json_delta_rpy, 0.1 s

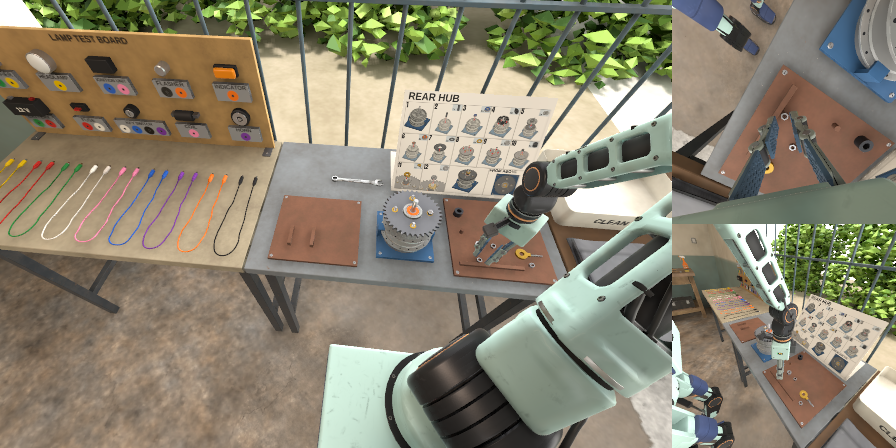R 404 -209 41, 0 0 -100, 66 75 0, 23. Base. Camera -8 143 710, 57 6 -82, 11 -99 0

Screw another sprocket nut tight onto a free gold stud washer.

{"arm": {"position": {"x": -0.5, "y": 0.0, "z": -1.2}, "rotation": {"roll": 0.0, "pitch": 0.0, "yaw": 8.7}}}
